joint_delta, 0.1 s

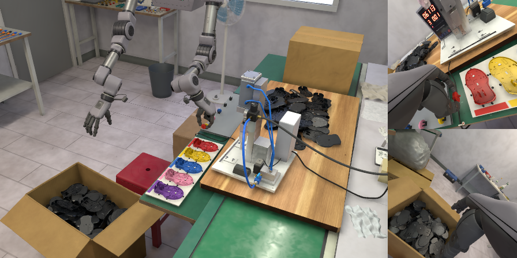R joints 42 -10 24 147 34 -150, 641 -76 51, -1 -11 -99, 100 -9 0, 96, tips 15 -12 123, 26 105 124, 5 106 125, -16 106 122, -40 102 103. L joints 12 3 73 -25 -95 102, 438 375 91, -1 -15 -99, 24 -96 14, 9, tips 14 -30 124, 22 -64 125, 5 -44 63, -12 -42 56, -28 -40 51. Torso joints 580. Base. Camera 1741 941 963, -76 -36 -53, -44 90 2

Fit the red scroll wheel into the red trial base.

R500500501502501498500 L578501391500528514491t502490498i499510497m500500500r500500500l500500500 B500500500
